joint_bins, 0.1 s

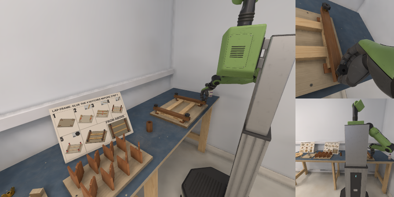R joints -38 40 131 -72 70, 278 -324 89, -4 6 -100, 78 -63 -7, 28, tips 14 23 125, 25 66 125, 7 67 124, -10 43 56. Torso joints 836. Base. Camera -52 881 567, 60 -71 -37, -77 -64 -3

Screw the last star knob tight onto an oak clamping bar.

128 128 128 128 128 34 128 128 128 128 128 128 128 128 128 128 128 128 128 128 128 128
